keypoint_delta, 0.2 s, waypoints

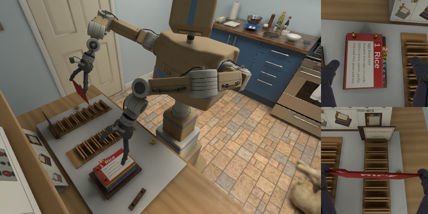R -429 544 760, -43 79 -43, -69 2 72, 126, tips 0 -84 140, 0 83 140. L -178 613 409, -44 85 -29, -73 -15 67, 126, tips 0 71 146, 0 -71 147. Base. Camera 786, 2 67 74, 100 -4 0

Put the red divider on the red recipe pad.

R522466467481498500520517530t500506503i500492504 L513474518464448510461513519t500500500i500500500 B500500500
